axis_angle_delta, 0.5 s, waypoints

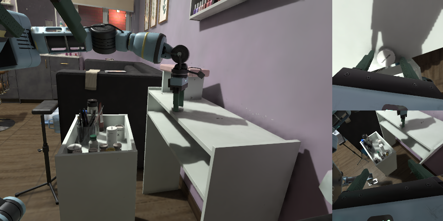R 466 -56 1030, 8 75 -66, 99 -11 0, 110. L 695 409 803, 6 -1 -100, -23 -97 0, 72. Camera 693 -382 1010, -6 96 -28, 99 8 8

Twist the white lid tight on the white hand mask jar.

right position: 0.0 0.1 -0.1
left position: -0.3 0.5 -0.3; rotation: 0.27 0.94 0.18 3.1
